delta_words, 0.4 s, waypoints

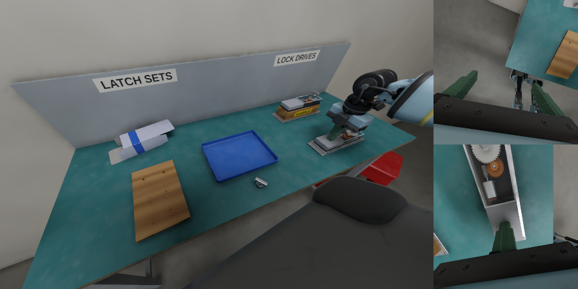R 446 382 411, 0 100 0, 37 0 -93, 0. L -424 154 0, 0 100 0, 89 0 46, 110. Base. Head -28 46. Camera 428, 0 72 70, 100 0 0

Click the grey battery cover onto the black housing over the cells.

R down 24 tipaway 0 L right 0 B500501500
